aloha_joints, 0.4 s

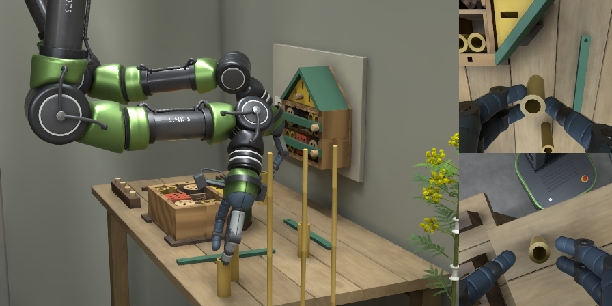R joints 14 -16 106 -37 -107 -90, 270 -325 90, -21 13 -97, 43 90 2, 42, tips 0 -30 146, 12 29 147, -12 29 147. L joints -38 15 83 -15 -61 -155, 521 -91 147, -2 0 -100, 96 -27 -2, 16, tips 0 16 145, 12 -17 147, -12 -17 147. Torso joints 828. Base. Camera -424 -1413 555, 53 82 -22, 84 -55 -1
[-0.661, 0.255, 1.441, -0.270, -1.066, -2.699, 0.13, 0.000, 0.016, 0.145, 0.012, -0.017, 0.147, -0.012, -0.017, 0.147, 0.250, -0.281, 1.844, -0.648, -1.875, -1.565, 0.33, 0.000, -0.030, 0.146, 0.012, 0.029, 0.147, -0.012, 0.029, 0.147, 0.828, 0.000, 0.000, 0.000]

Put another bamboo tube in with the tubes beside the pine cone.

[-0.581, 0.011, 1.814, -0.253, -1.202, -2.738, 0.01, 0.000, 0.008, 0.142, 0.012, -0.011, 0.144, -0.012, -0.009, 0.144, 0.250, -0.280, 1.843, -0.648, -1.875, -1.565, 0.33, 0.000, -0.030, 0.146, 0.012, 0.029, 0.147, -0.012, 0.029, 0.147, 0.828, 0.000, 0.000, 0.000]
